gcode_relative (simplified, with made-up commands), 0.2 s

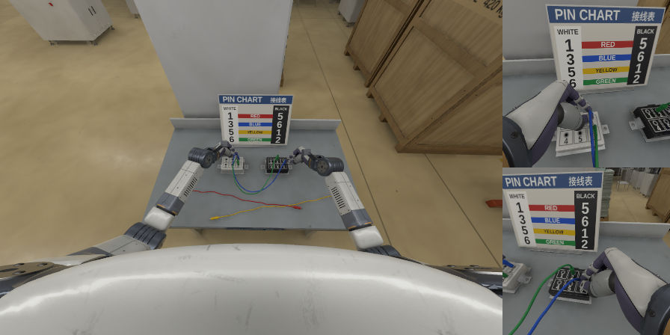R 571 -175 91, 11 60 -79, 98 -18 0, 0, tips 15 38 125, 17 50 125, 6 44 68, -10 41 60, -22 40 55. L 607 77 92, 10 -60 -80, -99 -16 0, 0, tips 13 -37 124, 17 -53 126, 7 -43 69, -10 -41 61, -21 -40 55. Base. Head 0 58. Camera 118 1 750, 53 0 -85, 0 -100 0

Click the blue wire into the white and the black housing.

T1 G91 G1 X4.8 Y5.8 Z0.0 A-6.1 B1.0 C0.0 S0.0
T2 G91 G1 X2.3 Y-7.0 Z-0.3 A5.8 B1.2 C0.0 S0.0
